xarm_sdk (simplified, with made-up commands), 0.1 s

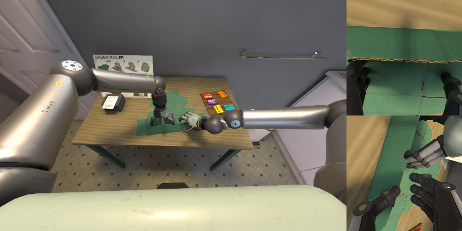R 510 -84 877, 56 43 -70, 57 41 71, 16, tips 0 -16 143, 23 18 147, 0 18 147, -23 18 147. L 548 54 817, 0 -2 -100, -7 100 -2, 126, tips 0 76 143, 23 -71 147, 0 -71 147, -23 -71 147. Base. Camera 124 -2 1459, 60 -2 -80, -3 -100 0
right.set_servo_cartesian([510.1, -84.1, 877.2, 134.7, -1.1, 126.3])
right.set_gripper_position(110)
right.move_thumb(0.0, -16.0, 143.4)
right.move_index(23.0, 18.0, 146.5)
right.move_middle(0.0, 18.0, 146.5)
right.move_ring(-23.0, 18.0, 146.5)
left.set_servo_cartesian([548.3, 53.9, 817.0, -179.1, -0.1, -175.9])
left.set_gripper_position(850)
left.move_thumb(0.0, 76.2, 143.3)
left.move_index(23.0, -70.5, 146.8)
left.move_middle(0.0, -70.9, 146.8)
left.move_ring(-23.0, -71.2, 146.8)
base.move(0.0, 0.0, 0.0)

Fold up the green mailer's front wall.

right.set_servo_cartesian([526.0, -87.5, 867.9, 134.7, -0.9, 126.2])
right.set_gripper_position(137)
right.move_thumb(0.0, -19.6, 144.9)
right.move_index(23.0, 18.3, 146.9)
right.move_middle(0.0, 18.3, 146.9)
right.move_ring(-23.0, 18.3, 146.9)
left.set_servo_cartesian([544.1, 54.2, 801.2, -180.1, -0.6, -176.0])
left.set_gripper_position(768)
left.move_thumb(0.0, 69.2, 146.1)
left.move_index(23.0, -68.4, 147.6)
left.move_middle(0.0, -68.6, 147.5)
left.move_ring(-23.0, -68.9, 147.4)
base.move(0.1, -0.1, 0.0)
